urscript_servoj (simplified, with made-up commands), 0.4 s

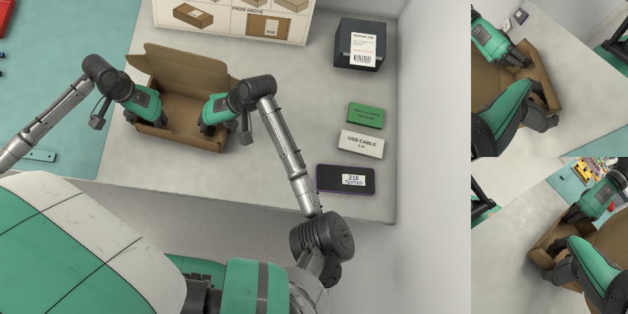R joints 39 25 -39 83 63 -83 -61, 480 -104 828, 3 -17 -98, -4 98 -17, 31, tips 15 30 125, 24 78 125, 7 75 126, -10 40 66, -22 39 60. L joints 40 25 -43 85 60 -83 -55, 471 96 824, 3 24 -97, 2 97 24, 33, tips 15 -23 124, 23 -71 126, 6 -71 125, -10 -40 66, -21 -39 59. Torso joints 306. Base. Camera 49 -169 1829, 34 2 -94, 14 -99 3
right: servoj([0.6736, 0.4436, -0.6891, 1.4561, 1.0938, -1.4464, -1.0632])
right: rq_move(172)
right: set_thumb([0.015, 0.030, 0.125])
right: set_index([0.024, 0.078, 0.125])
right: set_middle([0.007, 0.075, 0.126])
right: set_ring([-0.010, 0.040, 0.066])
right: set_little([-0.022, 0.039, 0.060])
left: servoj([0.6902, 0.4444, -0.7589, 1.4917, 1.0402, -1.4491, -0.9665])
left: rq_move(168)
left: set_thumb([0.015, -0.023, 0.124])
left: set_index([0.023, -0.071, 0.126])
left: set_middle([0.006, -0.071, 0.125])
left: set_ring([-0.010, -0.040, 0.066])
left: set_little([-0.021, -0.039, 0.059])
set_torso([0.306])
set_base([0.000, 0.000, 0.0000])

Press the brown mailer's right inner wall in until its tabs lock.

right: servoj([0.6728, 0.4526, -0.6829, 1.4622, 1.0998, -1.4524, -1.0662])
right: rq_move(222)
right: set_thumb([0.017, 0.047, 0.120])
right: set_index([0.023, 0.069, 0.124])
right: set_middle([0.006, 0.066, 0.123])
right: set_ring([-0.010, 0.040, 0.065])
right: set_little([-0.022, 0.039, 0.058])
left: servoj([0.6893, 0.4449, -0.7579, 1.4916, 1.0407, -1.4482, -0.9668])
left: rq_move(167)
left: set_thumb([0.015, -0.022, 0.124])
left: set_ring([-0.010, -0.040, 0.067])
set_base([0.000, 0.000, -0.0001])
